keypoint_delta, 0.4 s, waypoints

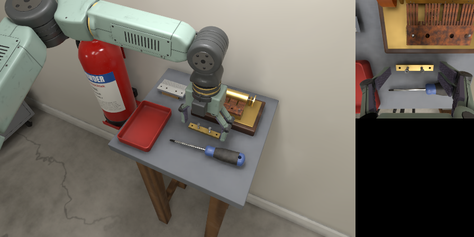R 46 521 386, 1 100 0, 89 -1 -45, 106. Base. Camera 547, -4 78 62, 100 5 0

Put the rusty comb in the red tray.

R517432513495499501503500497 B500500500
